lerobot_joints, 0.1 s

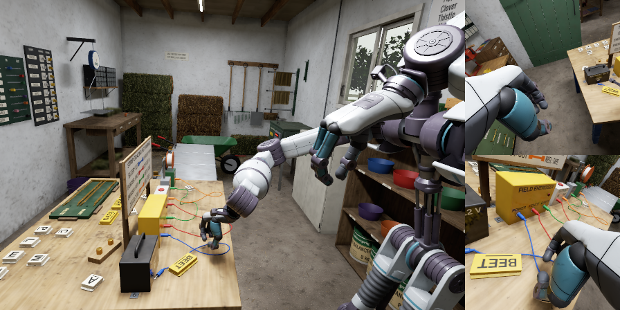R joints 75 30 -86 98 31 -102 136, 706 -99 58, 18 8 -98, 42 -91 0, 11, tips 24 36 133, 26 80 135, 9 54 93. L joints 99 80 -58 141 79 -90 77, 475 291 488, 5 -18 -98, -96 -26 0, 23, tips 21 -36 153, 30 -80 155, 6 -80 154. Torso joints 544. Base. Camera 728 751 643, -11 -96 -26, -99 10 6
{"right_j1.pos": 74.5, "right_j2.pos": 29.5, "right_j3.pos": -85.8, "right_j4.pos": 97.6, "right_j5.pos": 30.9, "right_j6.pos": -102.3, "right_j7.pos": 135.7, "right_grip.pos": 9, "right_thumb_x.pos": 23.8, "right_thumb_y.pos": 35.6, "right_thumb_z.pos": 133.1, "right_index_x.pos": 25.8, "right_index_y.pos": 80.5, "right_index_z.pos": 135.5, "right_middle_x.pos": 8.8, "right_middle_y.pos": 54.0, "right_middle_z.pos": 92.9, "left_j1.pos": 99.2, "left_j2.pos": 80.3, "left_j3.pos": -57.7, "left_j4.pos": 140.7, "left_j5.pos": 78.7, "left_j6.pos": -90.1, "left_j7.pos": 77.0, "left_grip.pos": 20, "left_thumb_x.pos": 21.5, "left_thumb_y.pos": -36.1, "left_thumb_z.pos": 153.2, "left_index_x.pos": 29.7, "left_index_y.pos": -79.9, "left_index_z.pos": 154.7, "left_middle_x.pos": 6.0, "left_middle_y.pos": -80.1, "left_middle_z.pos": 154.2, "t1.pos": 544.1, "forward.pos": 0.0, "left.pos": 0.0, "turn_left.pos": 0.0}

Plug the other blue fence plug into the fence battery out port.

{"right_j1.pos": 74.8, "right_j2.pos": 32.9, "right_j3.pos": -86.0, "right_j4.pos": 99.4, "right_j5.pos": 31.1, "right_j6.pos": -100.0, "right_j7.pos": 131.3, "right_grip.pos": 9, "right_thumb_x.pos": 24.1, "right_thumb_y.pos": 35.9, "right_thumb_z.pos": 133.1, "right_index_x.pos": 25.5, "right_index_y.pos": 80.3, "right_index_z.pos": 135.4, "right_middle_x.pos": 8.8, "right_middle_y.pos": 54.0, "right_middle_z.pos": 93.0, "left_j1.pos": 99.2, "left_j2.pos": 80.3, "left_j3.pos": -57.7, "left_j4.pos": 140.7, "left_j5.pos": 78.8, "left_j6.pos": -90.2, "left_j7.pos": 77.1, "left_grip.pos": 20, "left_thumb_x.pos": 21.5, "left_thumb_y.pos": -35.6, "left_thumb_z.pos": 153.2, "left_index_x.pos": 29.6, "left_index_y.pos": -79.5, "left_index_z.pos": 154.6, "left_middle_x.pos": 6.0, "left_middle_y.pos": -80.3, "left_middle_z.pos": 154.2, "t1.pos": 544.2, "forward.pos": 0.0, "left.pos": 0.0, "turn_left.pos": 0.0}
